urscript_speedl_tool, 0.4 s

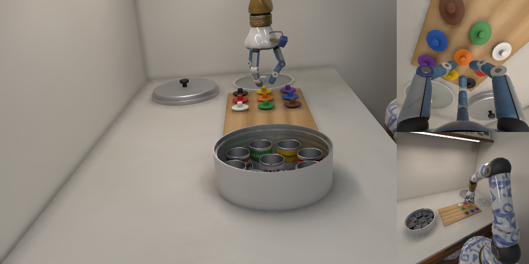R 149 319 1154, -1 100 -2, -100 -1 2, 29, tips 0 -23 147, 20 11 146, -19 11 146. Base. Camera 388, -4 37 93, 99 10 0

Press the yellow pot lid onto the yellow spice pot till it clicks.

speedl(in_tool([-0.125, -0.019, 0.012, 0.03, -0.01, 0.00]), a=5)
rq_move(202)
set_thumb([0.000, 0.000, 0.000])
set_index([0.000, 0.000, 0.000])
set_middle([0.000, 0.000, 0.000])
set_base([0.000, 0.000, 0.000])
